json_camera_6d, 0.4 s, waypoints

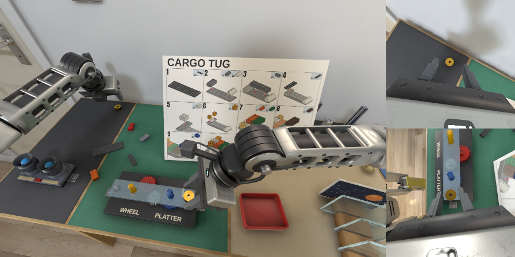R -8 155 398, -53 59 61, -4 -73 68, 37. L -306 -116 640, -6 19 98, 99 -9 8, 56. Base. Camera 1263, 0 -68 -74
{"right": {"position": [-0.008, 0.155, 0.398], "rotation": [-0.847, -0.338, -0.410, -0.039, -0.730, 0.682], "gripper": 0.037}, "left": {"position": [-0.306, -0.116, 0.640], "rotation": [-0.109, -0.978, 0.180, 0.992, -0.095, 0.084], "gripper": 0.056}, "base": [0.000, 0.000, 0.000]}

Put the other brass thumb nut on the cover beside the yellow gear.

{"right": {"position": [-0.004, 0.130, 0.382], "rotation": [-0.858, -0.376, -0.351, 0.039, -0.727, 0.685], "gripper": 0.037}, "left": {"position": [-0.307, -0.108, 0.662], "rotation": [-0.106, -0.978, 0.179, 0.992, -0.092, 0.087], "gripper": 0.051}, "base": [0.000, 0.000, 0.000]}
